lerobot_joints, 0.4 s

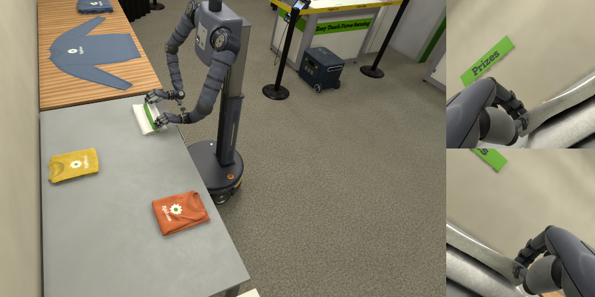R joints 25 27 -108 74 -71 -94 136, 425 -143 843, 86 -1 -51, 51 0 86, 0, tips 16 46 121, 18 61 126, 4 59 127, -12 51 122, -27 54 109. L joints 30 20 -116 72 -63 -98 134, 427 95 844, 86 -1 -52, -52 1 -86, 0, tips 16 -46 121, 19 -60 126, 3 -59 126, -12 -52 122, -28 -54 110. Torso joints 865. Base. Camera 718 1495 2026, -34 -63 -69, -91 40 8
{"right_j1.pos": 25.0, "right_j2.pos": 27.0, "right_j3.pos": -107.8, "right_j4.pos": 74.4, "right_j5.pos": -71.2, "right_j6.pos": -94.2, "right_j7.pos": 135.8, "right_grip.pos": 0, "right_thumb_x.pos": 16.1, "right_thumb_y.pos": 45.8, "right_thumb_z.pos": 120.8, "right_index_x.pos": 17.7, "right_index_y.pos": 60.7, "right_index_z.pos": 126.1, "right_middle_x.pos": 3.8, "right_middle_y.pos": 58.9, "right_middle_z.pos": 126.6, "right_ring_x.pos": -12.4, "right_ring_y.pos": 50.9, "right_ring_z.pos": 121.7, "right_little_x.pos": -27.5, "right_little_y.pos": 53.5, "right_little_z.pos": 109.1, "left_j1.pos": 29.9, "left_j2.pos": 19.7, "left_j3.pos": -116.0, "left_j4.pos": 72.4, "left_j5.pos": -63.4, "left_j6.pos": -98.1, "left_j7.pos": 134.4, "left_grip.pos": 0, "left_thumb_x.pos": 16.0, "left_thumb_y.pos": -45.7, "left_thumb_z.pos": 121.2, "left_index_x.pos": 18.5, "left_index_y.pos": -60.3, "left_index_z.pos": 126.2, "left_middle_x.pos": 3.0, "left_middle_y.pos": -59.3, "left_middle_z.pos": 125.6, "left_ring_x.pos": -12.2, "left_ring_y.pos": -51.8, "left_ring_z.pos": 121.6, "left_little_x.pos": -27.8, "left_little_y.pos": -53.8, "left_little_z.pos": 109.6, "t1.pos": 865.5, "forward.pos": 0.0, "left.pos": 0.0, "turn_left.pos": 0.0}

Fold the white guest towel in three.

{"right_j1.pos": 26.2, "right_j2.pos": 29.6, "right_j3.pos": -107.3, "right_j4.pos": 80.2, "right_j5.pos": -68.5, "right_j6.pos": -91.5, "right_j7.pos": 132.8, "right_grip.pos": 10, "right_thumb_x.pos": 15.2, "right_thumb_y.pos": 33.4, "right_thumb_z.pos": 124.1, "right_index_x.pos": 21.0, "right_index_y.pos": 60.0, "right_index_z.pos": 125.2, "right_middle_x.pos": 4.0, "right_middle_y.pos": 60.4, "right_middle_z.pos": 125.1, "right_ring_x.pos": -12.4, "right_ring_y.pos": 60.0, "right_ring_z.pos": 121.7, "right_little_x.pos": -27.5, "right_little_y.pos": 61.0, "right_little_z.pos": 109.1, "left_j1.pos": 31.2, "left_j2.pos": 21.8, "left_j3.pos": -115.4, "left_j4.pos": 77.7, "left_j5.pos": -61.2, "left_j6.pos": -96.1, "left_j7.pos": 131.8, "left_grip.pos": 10, "left_thumb_x.pos": 14.8, "left_thumb_y.pos": -33.5, "left_thumb_z.pos": 124.5, "left_index_x.pos": 20.6, "left_index_y.pos": -59.9, "left_index_z.pos": 125.4, "left_middle_x.pos": 4.1, "left_middle_y.pos": -59.9, "left_middle_z.pos": 125.7, "left_ring_x.pos": -12.2, "left_ring_y.pos": -60.9, "left_ring_z.pos": 121.6, "left_little_x.pos": -27.8, "left_little_y.pos": -61.8, "left_little_z.pos": 109.1, "t1.pos": 865.5, "forward.pos": 0.0, "left.pos": 0.0, "turn_left.pos": 0.0}
